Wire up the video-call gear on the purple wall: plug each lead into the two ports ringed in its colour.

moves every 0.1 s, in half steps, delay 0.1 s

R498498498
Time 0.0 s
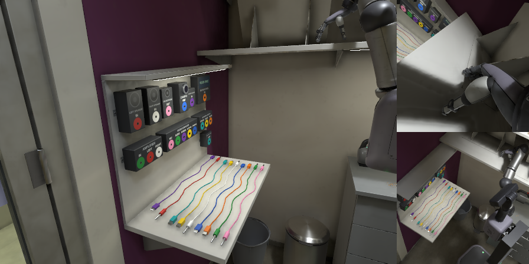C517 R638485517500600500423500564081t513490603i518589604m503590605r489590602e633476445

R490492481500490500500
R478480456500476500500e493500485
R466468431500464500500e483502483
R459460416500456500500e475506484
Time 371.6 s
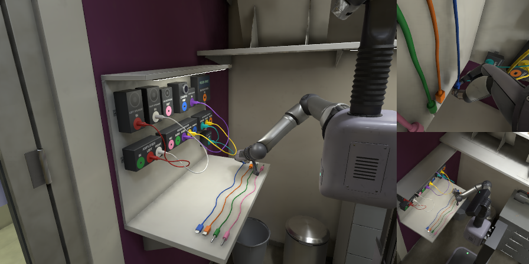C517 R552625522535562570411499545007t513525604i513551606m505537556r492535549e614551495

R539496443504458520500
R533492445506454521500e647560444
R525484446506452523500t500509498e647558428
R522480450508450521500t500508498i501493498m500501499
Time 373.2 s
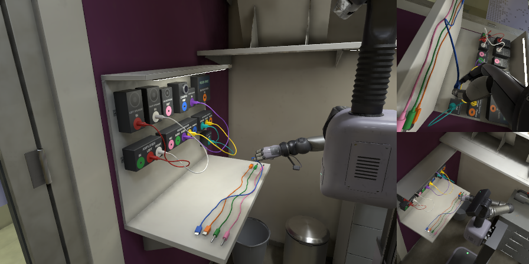C517 R560611497442553562419475446007t513525604i513551606m506538553r492536547e669571456

R485436491503448484500m500500501
R482422502506450480500
R479408512510452477500
R476402518512456477500
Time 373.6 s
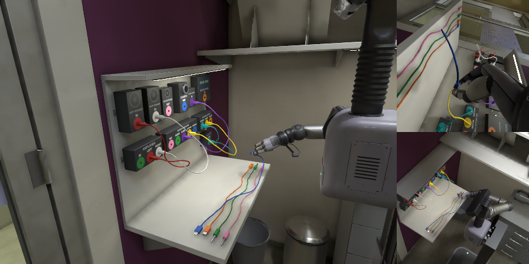C517 R557601495432557546435483426007t513525604i513551606m506538554r492536547e667569460

R470404522512458479500
R460410525510464481500
R443426531507472485500
R427442536505482490500
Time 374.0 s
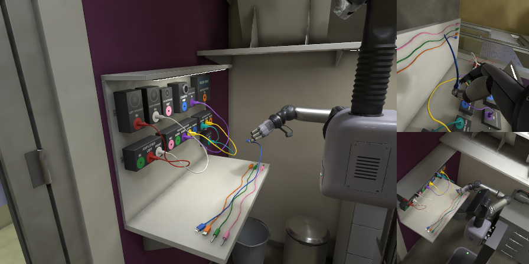C517 R553587499430563534452494413007t514525604i513551606m506538554r492536547e660563471

R410456541503490494500
R400464544
R396472543
R396476537
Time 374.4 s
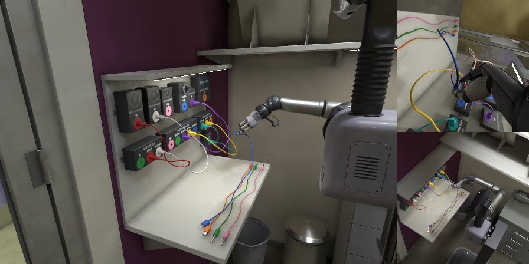C517 R540581505430565531457497410007t514525604i513551606m506538554r492536547e648558483

R399482526
R402486514
R406492496t500507498i502491497r500500501
R407498484
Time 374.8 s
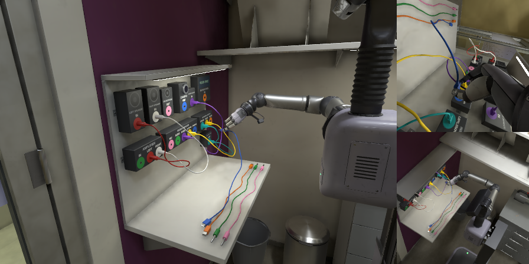C517 R525578509430565531457497410007t514525604i513551606m506538554r492536547e633553491

R414502477
R422502475
R434502474
R446502477
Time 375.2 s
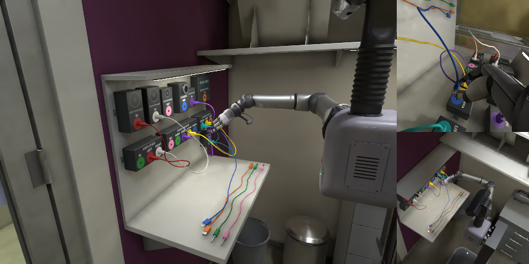C517 R511578506430565531457497410007t513524604i514550605m506538554r492536548e622550494

R463502483
hold
hold
hold
